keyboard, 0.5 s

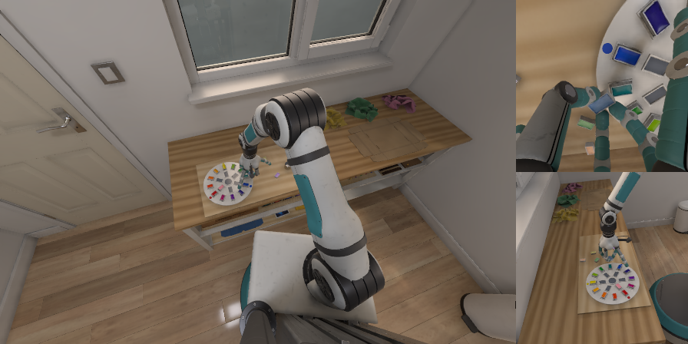R -37 818 523, 0 100 0, -68 0 73, 19, tips 0 -17 147, 106 -34 135, 10 14 146, -10 15 146, -106 -35 134. Camera 886, 0 84 54, 100 0 0

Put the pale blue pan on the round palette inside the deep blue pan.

> a27 s16 e19 x15
